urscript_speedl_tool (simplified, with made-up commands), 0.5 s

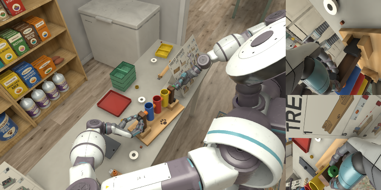R 155 922 847, -69 0 -72, -25 94 24, 17, tips 12 33 153, 32 85 155, 9 54 89. L -82 924 600, 69 0 72, -63 -49 60, 18, tips 22 -36 153, 33 -74 154, 9 -75 154. Base. Camera 1907, -4 76 65, 100 6 0

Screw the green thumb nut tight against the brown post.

right: speedl(in_tool([0.000, 0.000, 0.000, 0.00, 0.00, 0.00]), a=5)
right: rq_move(255)
right: set_thumb([0.015, 0.032, -0.003])
right: set_index([-0.008, -0.035, -0.007])
right: set_middle([0.000, 0.000, 0.000])
left: speedl(in_tool([0.000, 0.000, 0.000, 0.00, 0.00, 0.00]), a=5)
left: rq_move(248)
left: set_thumb([0.000, 0.000, 0.000])
left: set_index([0.000, 0.000, 0.000])
left: set_middle([0.000, 0.000, 0.000])
set_base([0.000, 0.000, 0.000])
